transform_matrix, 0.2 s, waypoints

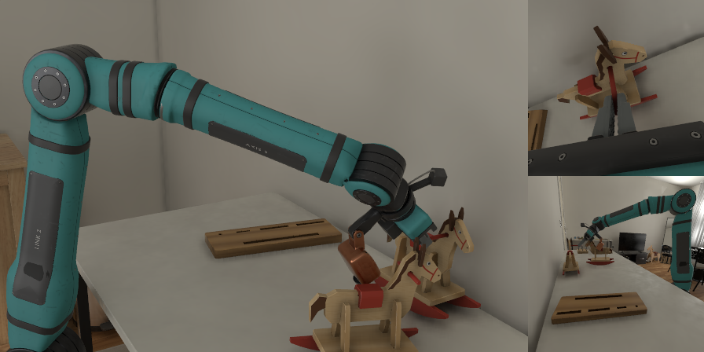R 525 -587 936, 70 -8 -71, -36 -90 -26, 7. Camera -505 -1079 1410, 72 62 -30, 65 -76 0
matrix: 0.618 -0.363 0.697 0.525 -0.439 -0.895 -0.078 -0.587 0.653 -0.258 -0.712 0.936; gripper: 0.007

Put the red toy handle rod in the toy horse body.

matrix: 0.618 -0.363 0.697 0.527 -0.439 -0.895 -0.078 -0.588 0.653 -0.258 -0.712 0.936; gripper: 0.000
